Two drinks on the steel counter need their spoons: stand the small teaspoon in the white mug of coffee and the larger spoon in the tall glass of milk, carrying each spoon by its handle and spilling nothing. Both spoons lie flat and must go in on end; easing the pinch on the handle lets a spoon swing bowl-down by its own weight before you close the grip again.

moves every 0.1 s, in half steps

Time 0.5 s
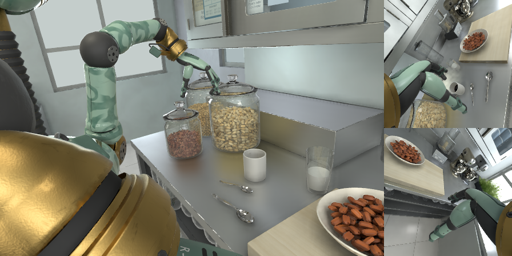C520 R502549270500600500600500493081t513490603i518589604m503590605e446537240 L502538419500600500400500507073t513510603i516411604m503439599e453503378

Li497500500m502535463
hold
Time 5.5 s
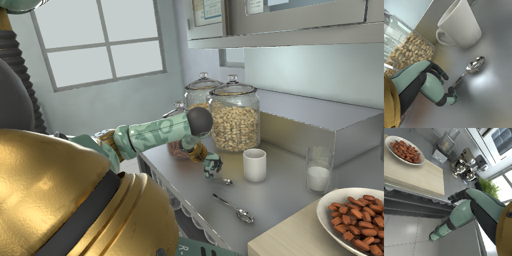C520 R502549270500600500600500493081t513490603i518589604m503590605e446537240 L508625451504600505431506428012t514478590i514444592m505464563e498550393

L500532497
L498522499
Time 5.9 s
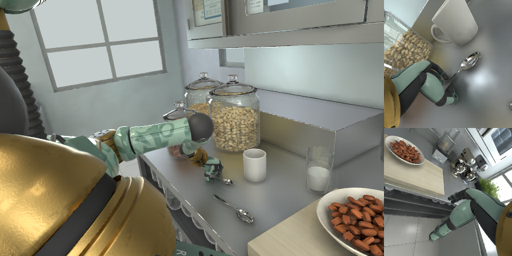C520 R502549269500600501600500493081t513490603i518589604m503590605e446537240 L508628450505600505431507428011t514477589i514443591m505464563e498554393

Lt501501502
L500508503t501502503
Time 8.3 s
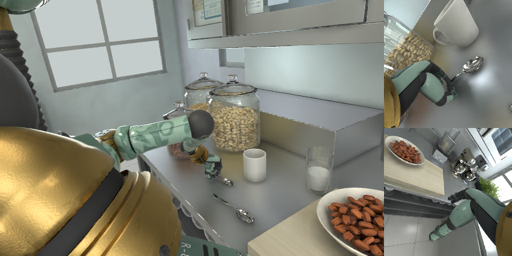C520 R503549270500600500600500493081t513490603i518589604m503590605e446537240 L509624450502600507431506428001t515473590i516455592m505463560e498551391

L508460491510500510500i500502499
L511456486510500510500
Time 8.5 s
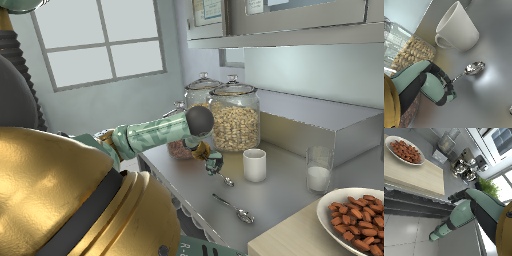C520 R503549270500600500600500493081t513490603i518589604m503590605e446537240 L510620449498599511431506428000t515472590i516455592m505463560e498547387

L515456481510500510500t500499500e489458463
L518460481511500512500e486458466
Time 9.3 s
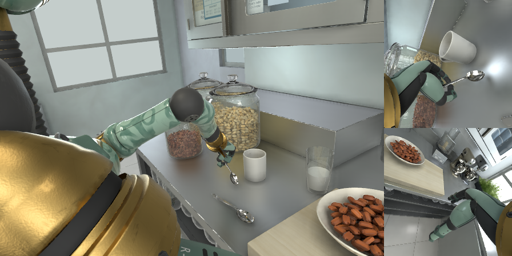C520 R503549270500600500600500493081t513490603i518589604m503590605e446537240 L518607441481595527429506429000t515472591i516456592m505464560e492534375

L506482492506502505500
L503482497
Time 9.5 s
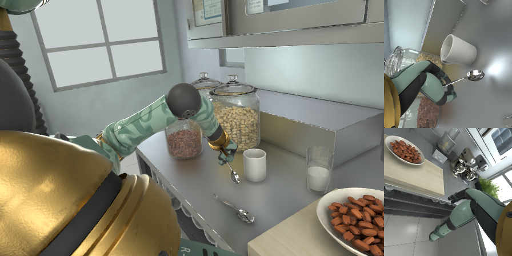C520 R503549269500600500600500493081t513490603i518589604m503590605e446537240 L519605440480594529429506430000t515472591i516456592m505464560e491531375

L500488500
hold
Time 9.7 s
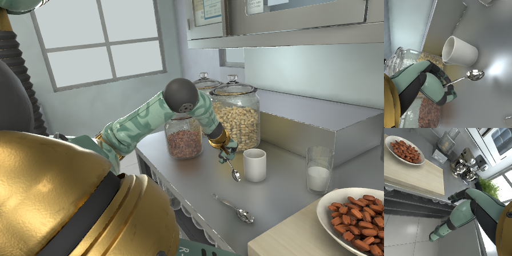C520 R502549270500600500600500493081t513490603i518589604m503590605e446537240 L519604440480594529429506430000t515472591i516456592m505464560e490529376

L496502502
L496502502
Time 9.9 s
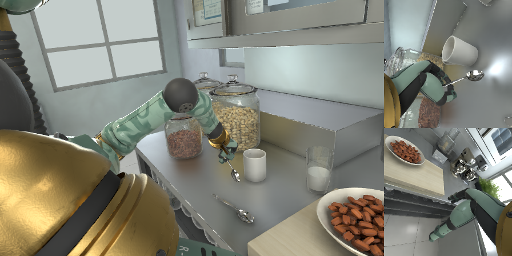C520 R502549270500600500600500493081t513490603i518589604m503590605e446537240 L519604440480594528429506430000t515472591i516456592m505464560e490529376

L496498502
L499486504502500501500t500498499
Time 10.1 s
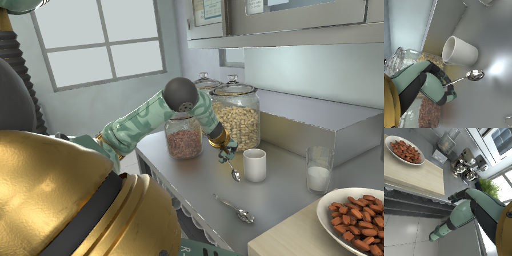C520 R503549270500600500600500493081t513490603i518589604m503590605e446537240 L519603440480594529429506430000t515472591i516456592m505464560e490528377

L503470505505498504500
L511450509508498506500
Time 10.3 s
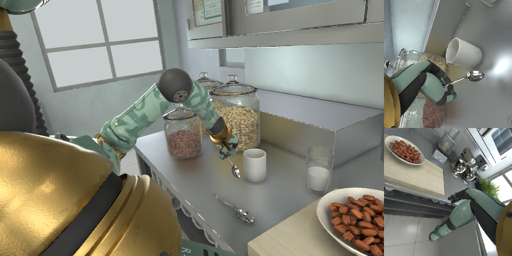C520 R503549269500600500600500493081t513490603i518589604m503590605e446537240 L520599441478592531429507429000t515472590i516456592m505464560e487524380

L520434514509500508500
L529430518512500510500
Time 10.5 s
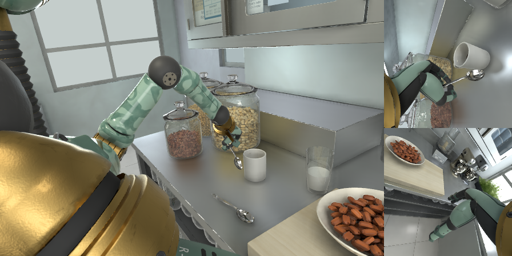C520 R502549270500600500600500493081t513490603i518589604m503590605e446537240 L523591443475590535429507430000t514472590i516456592m505464560e482518388

L536434522517498511500e496498530
L545446526520498514500e521522519
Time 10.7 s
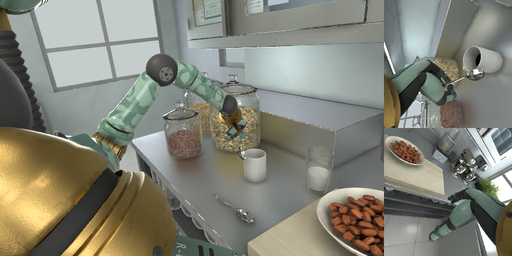C520 R502549270500600500600500493081t513490603i518589604m503590605e446537240 L527584445471587540429509430000t514472590i516456592m505464560e480517391

L554462528520498516500e536542519
L551480526519498515500
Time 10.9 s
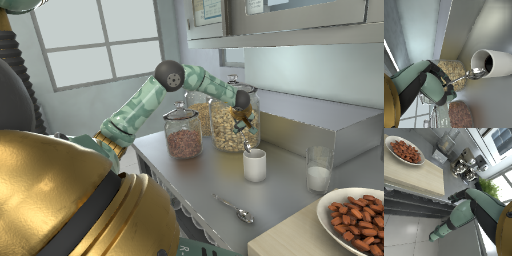C520 R502549270500600500600500493081t513490603i518589604m503590605e446537240 L532581448466583545429509430000t514472590i516456592m505464560e484521394

L542494524517498511500
L531502520511500506500
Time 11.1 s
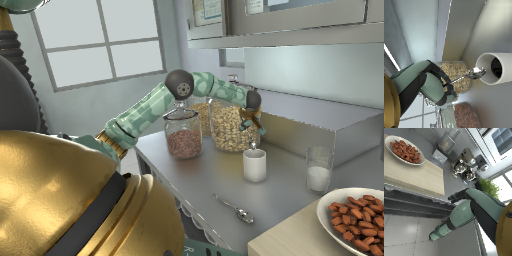C520 R503549270500600500600500493081t513490603i518589604m503590605e446537240 L538580451461577550430510430000t514472590i516456592m505464560e488527395

L517504514
L505502507
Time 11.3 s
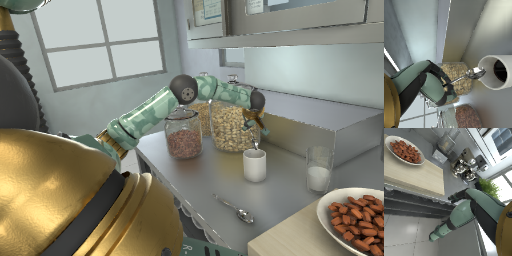C520 R503549270500600500600500493081t513490603i518589604m503590605e446537240 L540580452461577550429510430000t514472590i516456592m505464560e490530397

hold
hold
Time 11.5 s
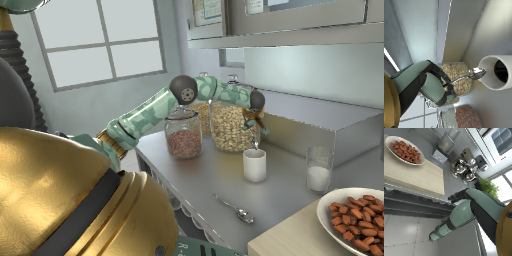C520 R502549270500600500600500493081t513490603i518589604m503590605e446537240 L540580452461577551429510430000t514472590i516456592m505464560e490530397

hold
hold
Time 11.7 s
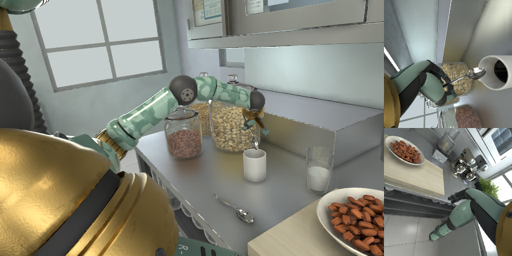C520 R502549270500600500600500493081t513490603i518589604m503590605e446537240 L540580452461577551429510430000t514472590i516456592m505464560e490530397

hold
hold
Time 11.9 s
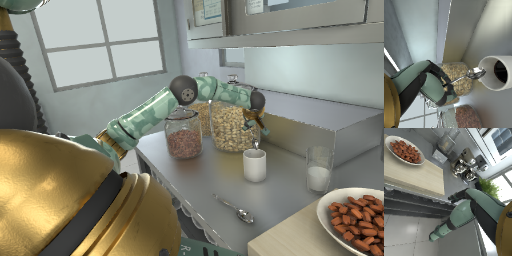C520 R503549270500600500600500493081t513490603i518589604m503590605e446537240 L541580452461577551429510430000t514472590i516456592m505464560e490530397

L493500499
hold
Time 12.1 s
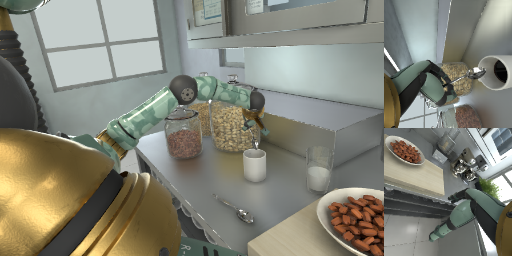C520 R503549270500600500600500493081t513490603i518589604m503590605e446537240 L540581452461577551429510430000t514472590i516456592m505464560e490530397

hold
hold
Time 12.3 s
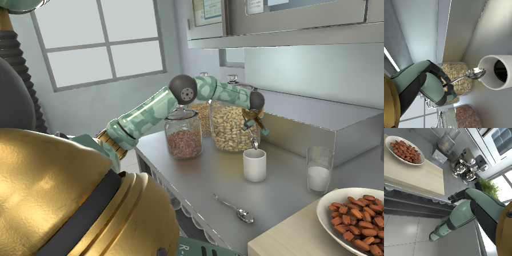C520 R502549270500600500600500493081t513490603i518589604m503590605e446537240 L540580452461577551429510430000t514472590i516456592m505464560e490530397

hold
L497512497506502502500
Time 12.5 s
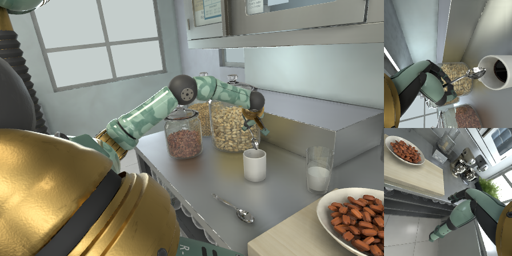C520 R502549270500600500600500493081t513490603i518589604m503590605e446537240 L540581452461577551429510430000t514472590i516456592m505464560e490530397

L497526495511506506500
L502544491515508507500
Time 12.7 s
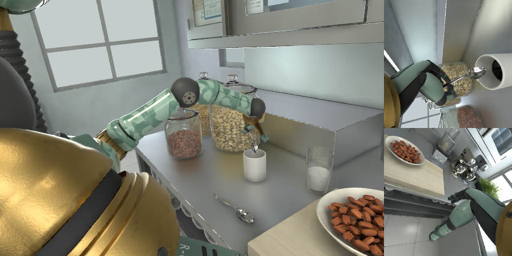C520 R502549270500600500600500493081t513490603i518589604m503590605e446537240 L540584452460573556427512433000t514472590i516456592m505464560e491531395

L506560492515508507500
L509564495511506506500
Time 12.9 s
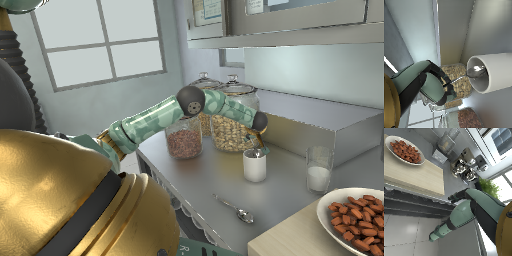C520 R503549270500600500600500493081t513490603i518589604m503590605e446537240 L542591451460568561425513436000t514472590i516456592m505464560e494536393

L508562496506502502500
L506552499
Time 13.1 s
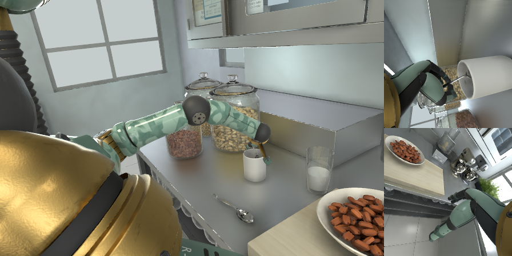C520 R503549270500600500600500493081t513490603i518589604m503590605e446537240 L543598451460567563424514436000t514472590i516456592m505464560e496542392

L502542501
L500530500
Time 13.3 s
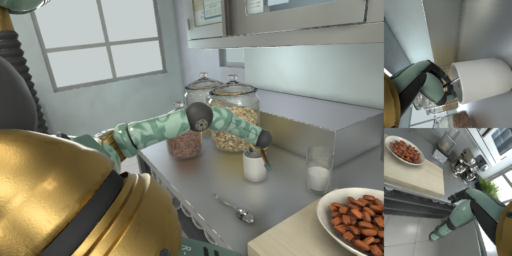C520 R503549270500600500600500493081t513490603i518589604m503590605e446537240 L544602451460567562425514436000t514472590i516456592m505464560e497546393

L498520499
L496510499
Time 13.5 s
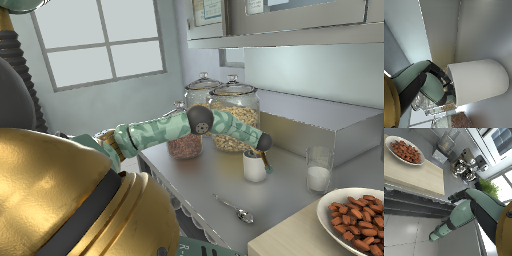C520 R502549270500600500600500493081t513490603i518589604m503590605e446537240 L544604451460567562425514436000t514472590i516456592m505464560e497549393

hold
hold
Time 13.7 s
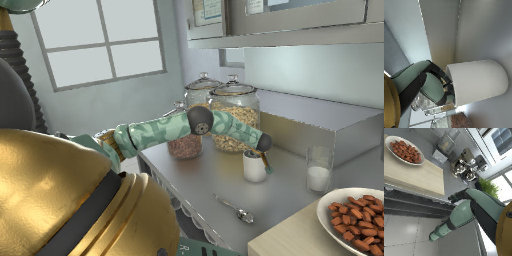C520 R502549270500600500600500493081t513490603i518589604m503590605e446537240 L544604451460567562425514436000t514472590i516456592m505464560e497549393

hold
hold
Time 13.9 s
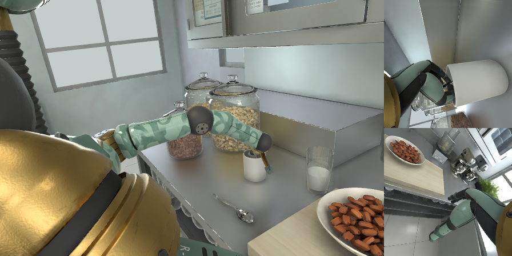C520 R503549270500600500600500493081t513490603i518589604m503590605e446537240 L544604451460567562424514436000t514472590i516456592m505464560e497549393

hold
L494498501
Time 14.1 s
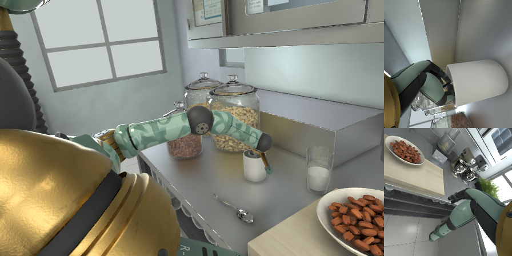C520 R503549270500600500600500493081t513490603i518589604m503590605e446537240 L544604451460567562425514436000t514472590i516456592m505464560e497549393

hold
hold
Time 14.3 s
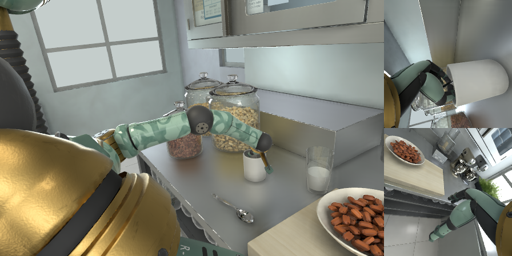C520 R503549270500600500600500493081t513490603i518589604m503590605e446537240 L544604451460567562424514436000t514472590i516456592m505464560e497549393

Lt500499500
Li500501500
